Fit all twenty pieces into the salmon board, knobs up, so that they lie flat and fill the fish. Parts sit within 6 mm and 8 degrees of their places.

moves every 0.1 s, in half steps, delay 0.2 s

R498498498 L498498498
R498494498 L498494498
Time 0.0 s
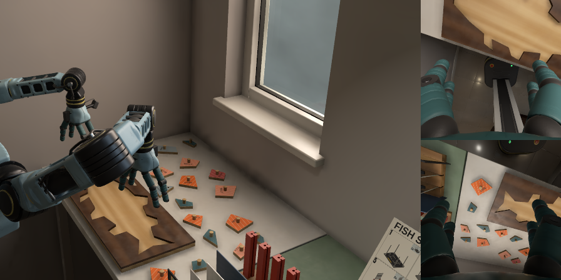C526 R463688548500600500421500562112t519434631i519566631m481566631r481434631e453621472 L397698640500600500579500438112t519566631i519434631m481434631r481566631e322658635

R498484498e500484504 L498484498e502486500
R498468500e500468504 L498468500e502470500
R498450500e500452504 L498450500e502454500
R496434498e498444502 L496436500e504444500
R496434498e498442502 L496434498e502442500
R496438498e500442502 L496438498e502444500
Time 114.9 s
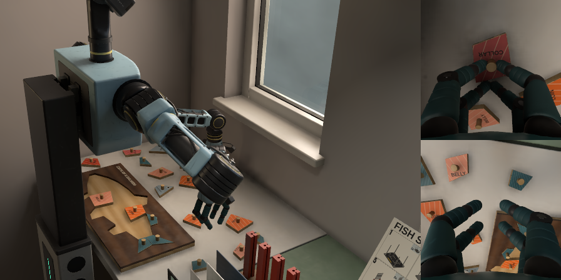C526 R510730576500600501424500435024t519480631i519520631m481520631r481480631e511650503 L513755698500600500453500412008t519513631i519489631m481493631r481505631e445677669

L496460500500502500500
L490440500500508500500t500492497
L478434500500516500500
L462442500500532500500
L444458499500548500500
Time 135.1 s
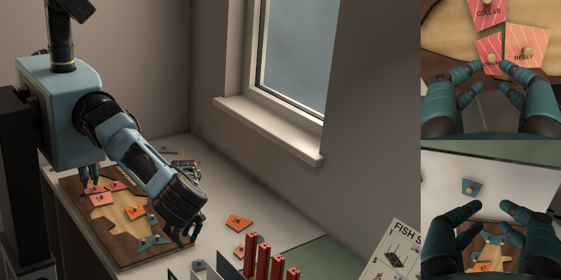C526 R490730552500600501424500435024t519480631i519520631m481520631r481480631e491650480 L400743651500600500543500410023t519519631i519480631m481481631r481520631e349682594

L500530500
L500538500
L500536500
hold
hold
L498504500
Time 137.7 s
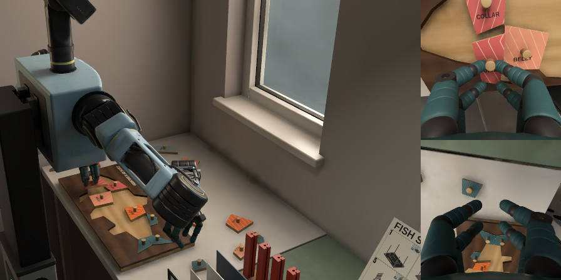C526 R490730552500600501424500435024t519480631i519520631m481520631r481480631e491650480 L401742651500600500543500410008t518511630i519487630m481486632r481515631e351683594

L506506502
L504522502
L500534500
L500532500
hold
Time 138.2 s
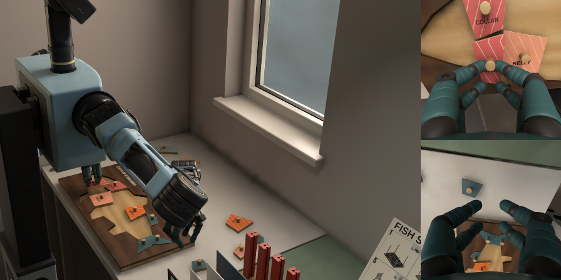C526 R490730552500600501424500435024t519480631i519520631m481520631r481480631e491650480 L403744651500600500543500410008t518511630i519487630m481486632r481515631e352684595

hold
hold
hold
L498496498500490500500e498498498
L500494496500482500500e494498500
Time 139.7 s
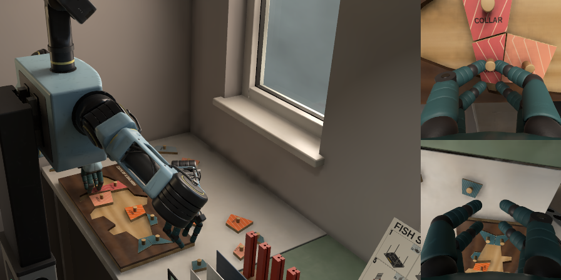C526 R490730552500600501424500435024t519480631i519520631m481520631r481480631e491650480 L403750651500600500550500414008t518511630i519487630m481486632r481515631e350684597

hold
Lt500495498i500509497m500511496r500489496
Lt500498499i500503499m500504499r500496499
Lt500501500i500499500m500499500r500501500
Lt500503500i500497500m500496500r500504500
Lt500505500i500495500m500494500r500506500
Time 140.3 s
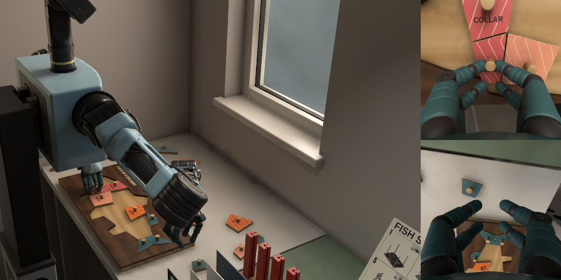C526 R490730552500600501424500435024t519480631i519520631m481520631r481480631e491650480 L403751651500600500550500414009t518512630i519486631m481485632r481515631e350684597

Lt500507500i500494500r500504500
Li500496501
hold
L500496502m500500499
L498476502
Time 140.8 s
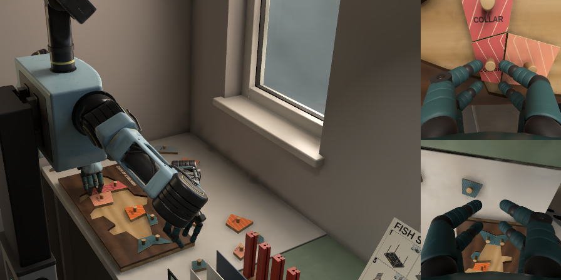C526 R490730552500600501424500435024t519480631i519520631m481520631r481480631e491650480 L403751651500600500550500414023t518519631i519480631m481480632r481520631e350684597

L498454508500498500500
L492454522500494500500
L487470542500490500500
L477488572500482500500
L469498600500476500500
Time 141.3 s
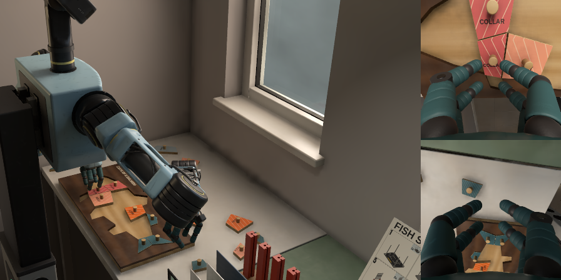C526 R490730552500600501424500435024t519480631i519520631m481520631r481480631e491650480 L402745653500600500552500415023t518520631i519480631m481480631r481520631e351684597

L462500630500468500500
L456500651500464500500e533544598
L452500665500460500500e533542612
L450498669502458500500e533532622
L452498661502460500500
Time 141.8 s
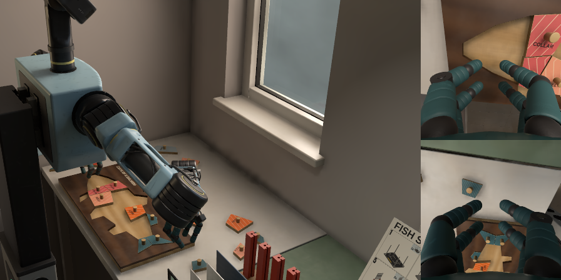C526 R490730552500600501424500435024t519480631i519520631m481520631r481480631e491650480 L395745677500600499568499427023t518520631i519480631m481480631r481520631e356692612

L456498649502462502500
L464508624502468502500
L471516600502474502500
L479520570502482502500
L485518546504488500500
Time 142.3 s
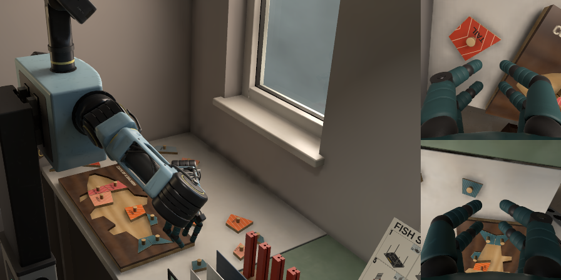C526 R490730553500600500424500435024t519480631i519520631m481520631r481480631e491650480 L387746705500600498584499446023t518520631i519480631m481480631r481520631e363695634

L490512524
hold
L496502502
hold
hold
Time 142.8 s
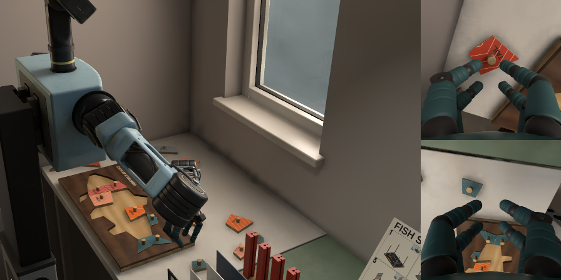C526 R490730553500600500424500435024t519480631i519520631m481520631r481480631e491650480 L385748711500600500587499450023t518520631i519480631m481480631r481520631e364695638

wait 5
L498514496
L500528494500500502500
L500536492
L500534494t500496501i500506500m500504501r500495500
L498524496
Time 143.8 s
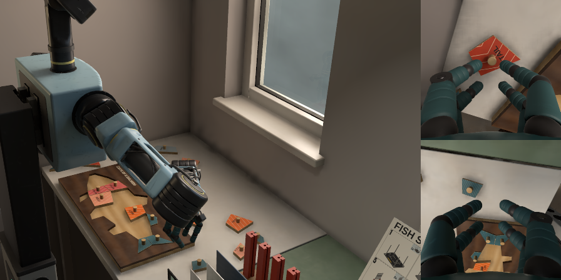C526 R490730553500600500424500435024t519480631i519520631m481520631r481480631e491650480 L385751711500600500587500450023t518520631i519480631m481480631r481520631e364695637

Lt500496500i500506499m500505500r500495499
Lt500494500i500506500m500506500r500495500
Lt500494500i500506500m500506500r500495500
Lt500495500i500505500m500506500
Lt500500499i500500499m500506500r500495500
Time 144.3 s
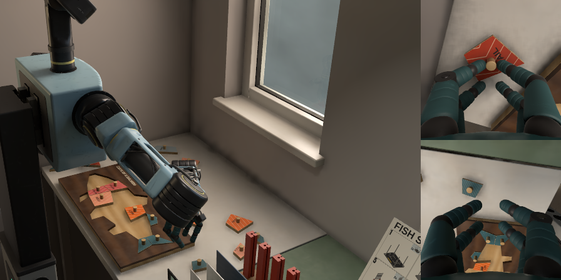C526 R490730553500600500424500435024t519480631i519520631m481520631r481480631e491650480 L385755710499600500587500450011t518514631i519487631m481486631r481514631e365695637

Lt500501499m500506500r500495500
Lm500506500r500495500
Lr500495500
Lt500496499i500506498m500504498r500496498
Lt500494498i500509497m500507496r500494496
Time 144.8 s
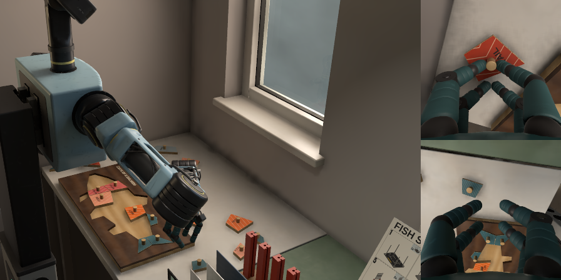C526 R490730553500600500424500435024t519480631i519520631m481520631r481480631e491650480 L385755710499600500587500450011t518514631i519487631m481494632r481508631e365695637

L500494500t500496499i500507498m500505497r500495497
L500472498t500496499i500507498m500506497
L502448494500504498500
L506436482500512500500r500494498
L514438464500524500500t500494498i500508497m500507497r500493497
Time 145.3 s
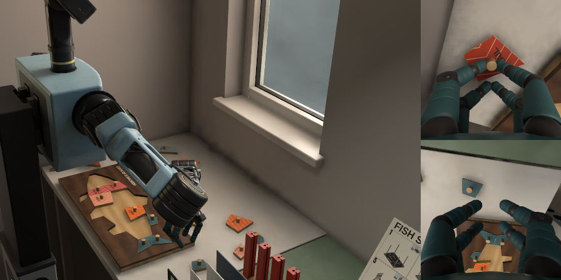C526 R490730553500600500424500435024t519480631i519520631m481520631r481480631e491650480 L385753710499600500587501450008t518513631i519488631m481495631r481507631e364695637

L527452438500540500500i500510496m500508496r500492496
L541468413498556500500t500493497i500511496m500510495r500491496e461494452
L553482389498574500500t500492497i500512495m500511495r500489495
L562492373498586500500i500513494m500512494r500488494
L568498363498594498500t500492497
